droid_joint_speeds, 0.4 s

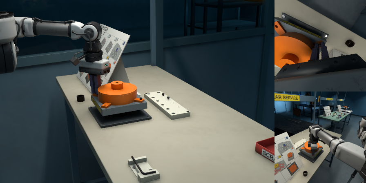R joints -96 95 92 126 -93 -86 114, 569 214 84, 0 1 -100, -59 80 0, 8. Torso joints 674. Base. Camera 263 -946 490, 36 87 -33, 92 -39 -3

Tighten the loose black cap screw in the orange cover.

[0.00, -0.01, 0.00, 0.00, 0.01, 0.00, -0.10, 1.00, 0.000, 0.000, 0.000, 0.000]
